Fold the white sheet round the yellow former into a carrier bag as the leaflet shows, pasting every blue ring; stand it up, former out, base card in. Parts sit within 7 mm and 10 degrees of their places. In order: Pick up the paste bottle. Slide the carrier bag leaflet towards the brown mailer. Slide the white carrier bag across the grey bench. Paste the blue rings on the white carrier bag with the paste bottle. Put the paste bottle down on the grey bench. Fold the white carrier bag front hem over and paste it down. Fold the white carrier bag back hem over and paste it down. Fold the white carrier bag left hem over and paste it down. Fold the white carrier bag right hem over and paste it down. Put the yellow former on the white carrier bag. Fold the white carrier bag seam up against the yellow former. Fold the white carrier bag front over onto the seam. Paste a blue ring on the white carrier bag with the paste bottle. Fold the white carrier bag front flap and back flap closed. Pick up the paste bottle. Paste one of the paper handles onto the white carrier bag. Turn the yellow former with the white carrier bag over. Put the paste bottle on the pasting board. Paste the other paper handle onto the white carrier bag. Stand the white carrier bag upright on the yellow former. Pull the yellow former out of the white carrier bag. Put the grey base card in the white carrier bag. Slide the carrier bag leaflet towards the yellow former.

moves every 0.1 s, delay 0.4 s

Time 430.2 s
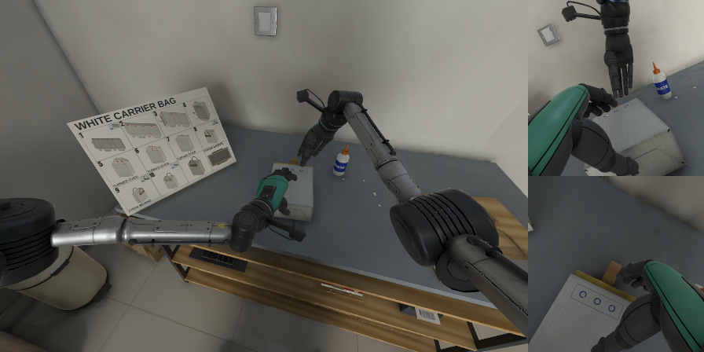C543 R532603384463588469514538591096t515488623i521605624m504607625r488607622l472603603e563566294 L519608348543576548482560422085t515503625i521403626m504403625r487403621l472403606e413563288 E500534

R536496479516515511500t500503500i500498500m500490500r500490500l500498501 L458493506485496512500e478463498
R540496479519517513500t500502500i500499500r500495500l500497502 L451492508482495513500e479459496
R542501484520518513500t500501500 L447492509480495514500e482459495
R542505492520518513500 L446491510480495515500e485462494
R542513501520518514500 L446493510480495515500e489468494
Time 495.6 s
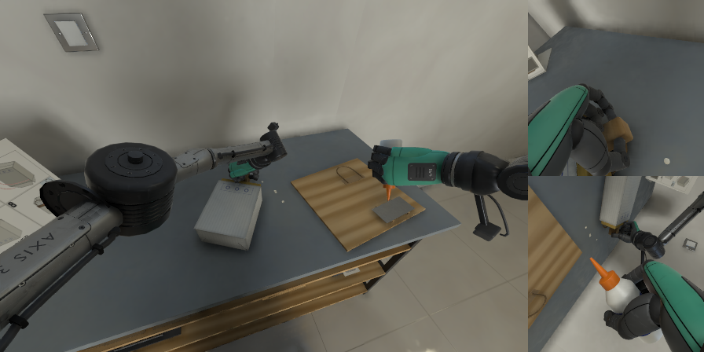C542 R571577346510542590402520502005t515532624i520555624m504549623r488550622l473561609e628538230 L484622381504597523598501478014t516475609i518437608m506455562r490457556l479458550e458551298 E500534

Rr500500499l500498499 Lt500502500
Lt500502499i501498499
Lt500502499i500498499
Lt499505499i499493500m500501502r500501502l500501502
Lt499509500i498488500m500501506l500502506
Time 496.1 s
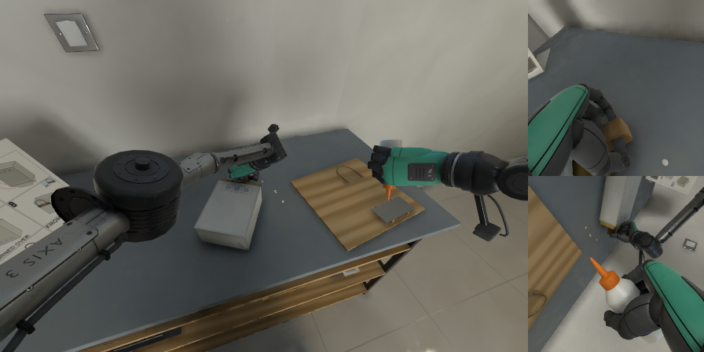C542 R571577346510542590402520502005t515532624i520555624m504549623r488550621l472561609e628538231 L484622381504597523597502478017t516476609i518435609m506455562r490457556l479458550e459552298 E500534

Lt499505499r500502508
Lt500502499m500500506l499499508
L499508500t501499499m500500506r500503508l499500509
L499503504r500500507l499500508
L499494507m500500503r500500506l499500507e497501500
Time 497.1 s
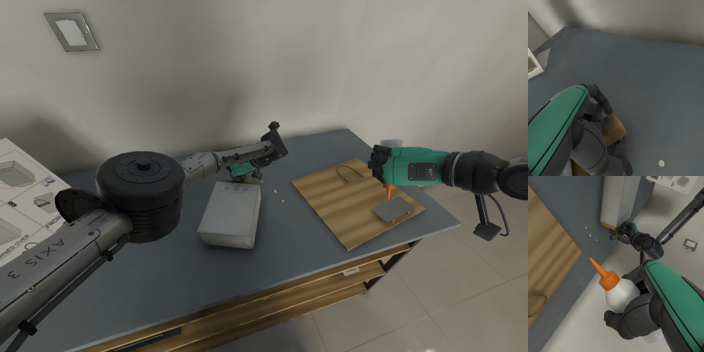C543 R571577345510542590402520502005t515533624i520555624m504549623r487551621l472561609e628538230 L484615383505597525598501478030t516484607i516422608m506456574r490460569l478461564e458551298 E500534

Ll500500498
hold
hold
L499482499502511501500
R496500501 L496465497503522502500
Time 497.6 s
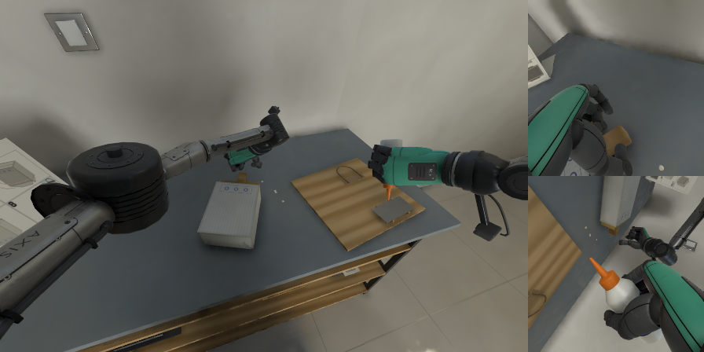C543 R571577346510542590402520502004t515533623i520555624m504549623r487550621l472561609e628538230 L484609383505597526598501478030t516484607i516422608m506456574r490460567l479461561e454549299 E500534

R476502508 L488463491503526503500
R453506515500501500500 L481474484503526503500
R442508520 L474486478503526502500e431485486
R440508520 L468495472503527502500
R441508520501501500500 L464499468503527503500
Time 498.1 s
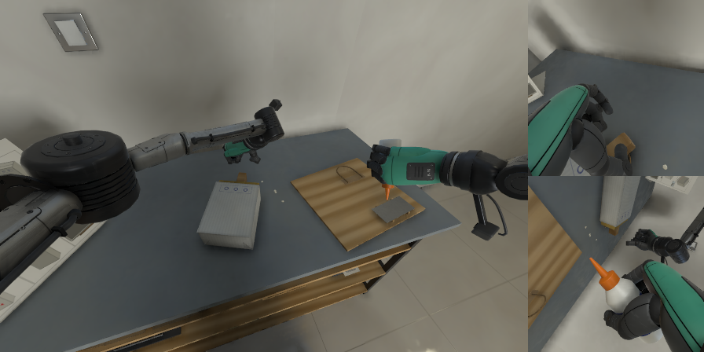C542 R567577347510542590402520502004t515533623i520555624m504549623r487550621l472561608e627538234 L482599381509596528589505455030t516484607i516422608m506456574r490460566l478461560e437543301 E500534

R441507519 L463500466503527503500
R441507519501501501500e468512553 L463501466503527503500
R441507520e465511549 L463501466503526502500
R441507520501500501500e459513546 L463501466503526502500
R441508520e455515542 L464502466503527503500
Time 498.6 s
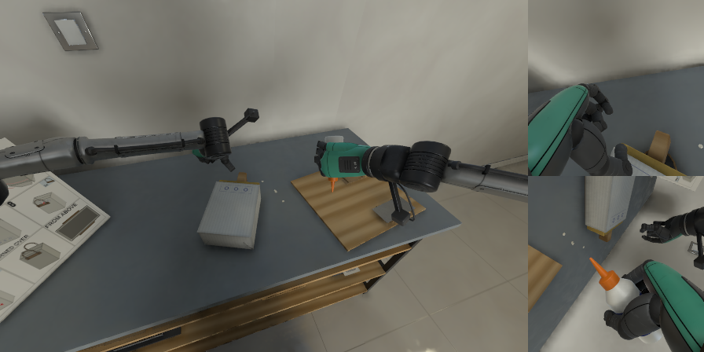C543 R537582358512542590402521503004t515533623i520555624m504549623r487550621l472561608e619540263 L466595367517595528558513419030t516484607i516422608m506456574r490460566l478461560e401538287 E500534

R441507520502501500500e452515537 L464501467503527503500
R442508519e449513533 L464502467503526502500
R446507517501500501500e451510526 L466501470503524502500
R452506516 L470501473502522502500
R453505517501500501500 L477499480502517501500
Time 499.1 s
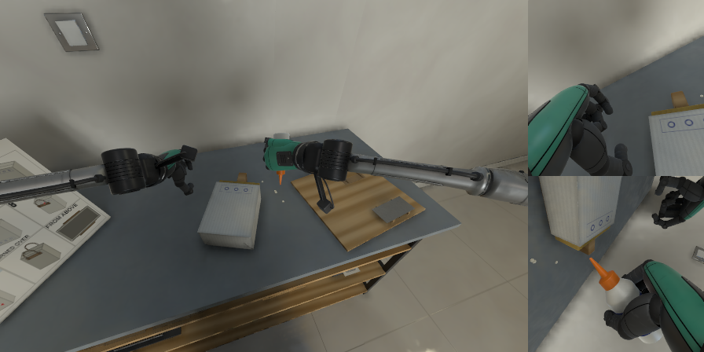C542 R503587371513540591402520505004t515533623i520555624m504549623r487550621l472561608e596547287 L446596347525594523508522403030t516484607i516422608m506456574r490460566l478461560e377538257 E500534

R448507518 L488500490501509500500
R453511516
R474518508 L499501501
R493519502501500500500 L500500500500500500500
R502511499
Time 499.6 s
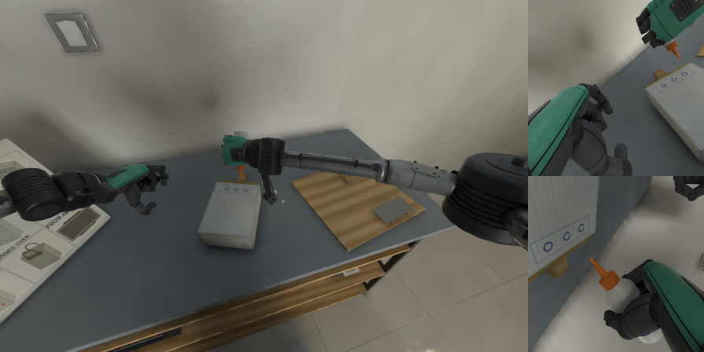C542 R477591380513540591402519506004t515533623i520555624m504549623r487550621l472561608e570552298 L434596337528594519480526405030t516484607i516422608m506456574r490460566l478461560e371538235 E500534

R501502499
L500500500
hold
hold
R502505497
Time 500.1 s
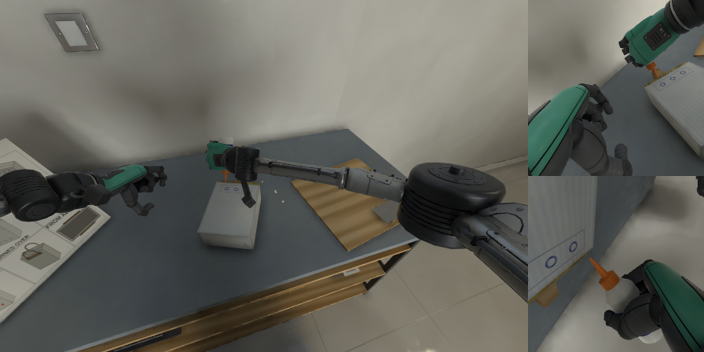C542 R473597382513539591402519506004t515533623i520555624m504549623r487550621l472561608e562556298 L434596337528594519480526405030t516484607i516422608m506456574r490460566l478461560e371538235 E500534

R503510495
R502511496
R500508499
R500506499
R500504499
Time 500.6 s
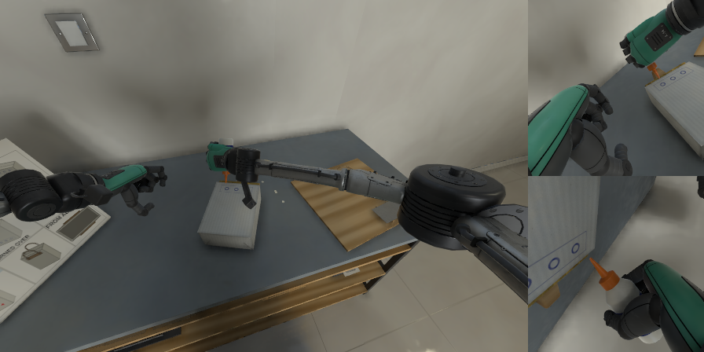C542 R473599381513539591402519506004t515533623i520555624m504549623r487550621l472561608e563558298 L434596337528594519480526405030t516484607i516422608m506456574r490460566l478461560e371538235 E500534

hold
hold
hold
R501495500
R504492499
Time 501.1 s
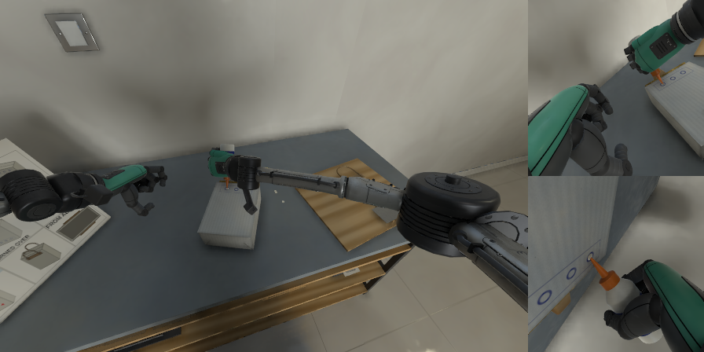C542 R473602380513539591402519506004t515533623i520555624m504549623r487550621l472561608e563559297 L434596337528594519480526405030t516484607i516422608m506456574r490460566l478461560e371538235 E500534

R514493498e514492501
R522497497t500514496i500490496l500498500
R519502499
R509505499
R502505499i499493498l500497499
R499503500
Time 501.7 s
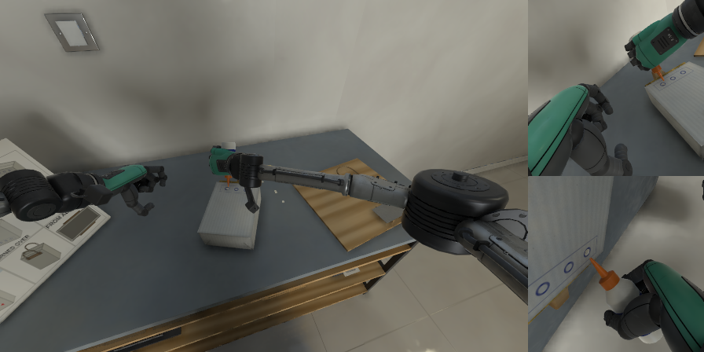C542 R479600380513539591402519506004t515533623i521554624m504549623r487550621l472561609e568557297 L434596337528594519480526405030t516484607i516422608m506456574r490460566l478461560e371538235 E500534

hold
hold
hold
Ri500491497l501497500
R500499500
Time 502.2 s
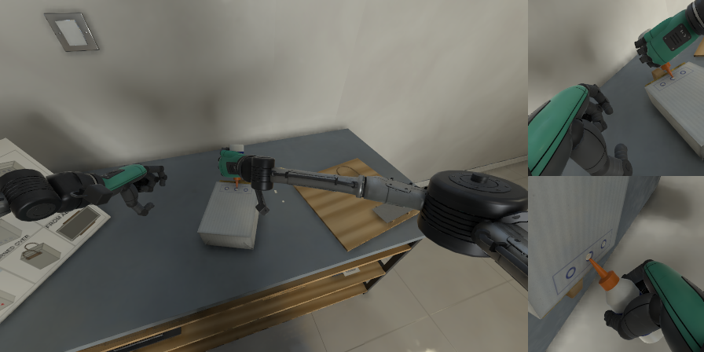C542 R481602380513539591402519506004t515533623i520554624m504549623r487550621l471561609e570558296 L434596337528594519480526405030t516484607i516422608m506456574r490460566l478461560e371538235 E500534

R501495499
R504492499
R514493499
R523497498
R519502498
R509505499
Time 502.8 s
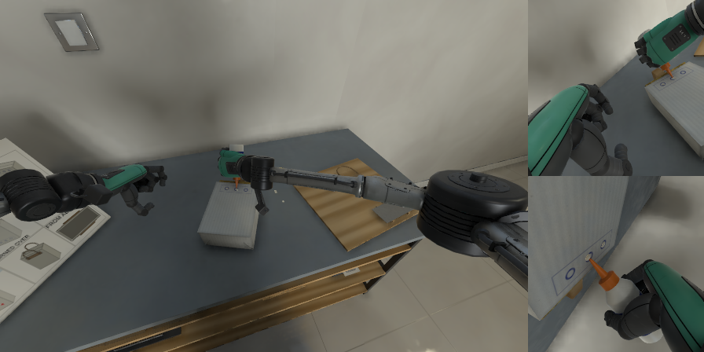C542 R481601379513539591402519506004t515533623i521554624m504549623r487550621l472561609e571557296 L434596337528594519480526405030t516484607i516422608m506456574r490460566l478461560e371538235 E500534

R502505500
R500503500
hold
R500500499t501514496l502496499
hold
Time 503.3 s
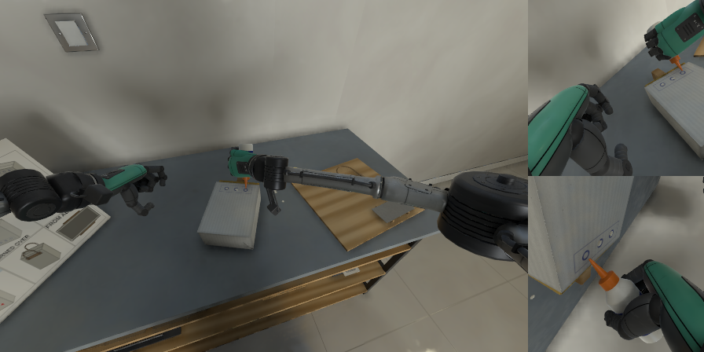C542 R488601379513539591402519506004t515533623i521554624m504549623r487550621l472561609e577558294 L434596337528594519480526405030t516484607i516422608m506456574r490460566l478461560e371538235 E500534

hold
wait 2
R500493500
R500486500
R500478500
R500477499
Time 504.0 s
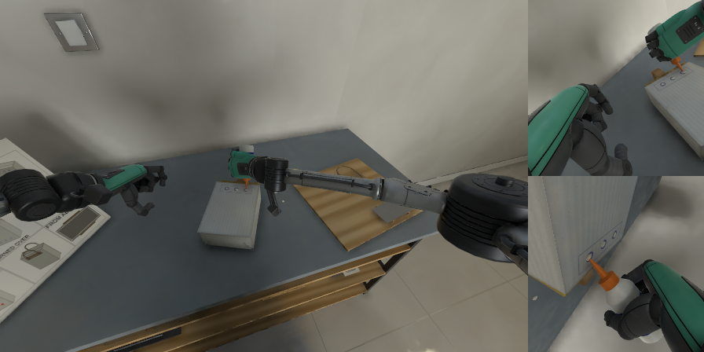C542 R488602379513539591402519506004t515533623i521554624m504549623r487550621l472560609e577558294 L434596337528594519480526405030t516484607i516422608m506456574r490460566l478461560e371538235 E500534

R501484499
hold
R500499500
hold
R500499499498500502500 L501500501t501496500i500502500
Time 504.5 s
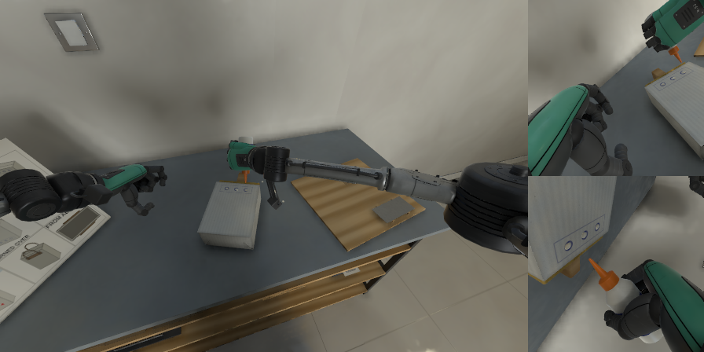C542 R488593379513539591402519506004t515533623i521554624m504549623r487549621l472560609e578553295 L434596337528594519480526405030t516484607i516422608m506456574r490460566l478461560e371538235 E500534

R498496496490498509500 L509503506499498501500t501490500i500508500
R496492493483495518500 L518506513498496502500t501488500i501512500
R496488492479494524500e514481498 L522507516497496503500t501491499i501511500
R497487492480495525500e513479498 L522507516498496503500i501505500
R498487495485497520500 L517505512499497502500t500501500
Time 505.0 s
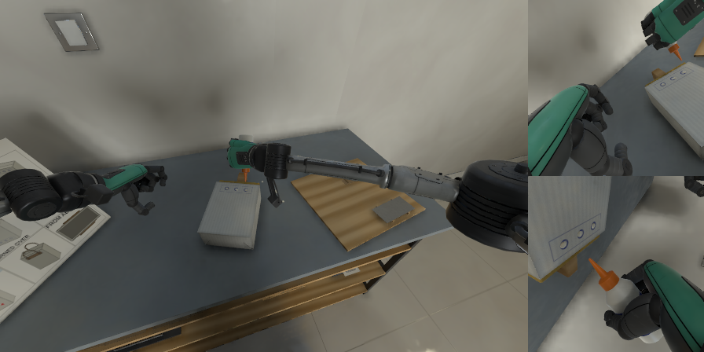C542 R487592377507548587401511503004t515533623i521554624m504549623r487549621l472560609e579552295 L437597339527594519481524405021t517477607i516427608m506456574r490460566l478461560e371538237 E500534

R499491497490499514500 L511504508499497501500t500504499i501505498m500500499r500500499l500500499
R499492497492499510500 L508502506t500503500i500502500m500501500
R499493497493499510500 L507502505499498501500t500498500m500500501
R500493498493499510500 L508502505t500495499i500503499m500500499r500500499
R500492498492500511500e504499498 L510503507499498501500t500497500i500499500m500500501r500500501l501500500
